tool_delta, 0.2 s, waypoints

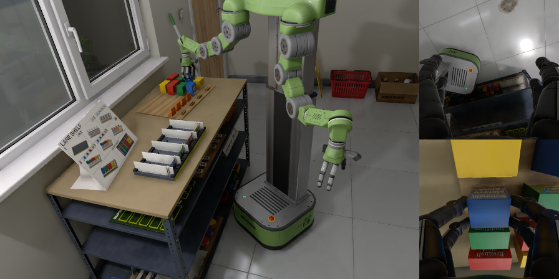R -238 867 2117, 0 100 0, -44 0 -90, 52, tips 18 -34 146, 18 34 146, -18 34 146, -18 -34 146. L 404 867 948, 0 100 0, -63 0 -77, 126, tips 18 74 147, 18 -74 147, -18 -74 147, -18 74 147. Base. Camera 957, -6 56 83, 99 10 0

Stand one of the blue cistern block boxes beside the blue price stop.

R500500477500500500485t500515496i500477494m500477494r500523494 L500500500 B500500500
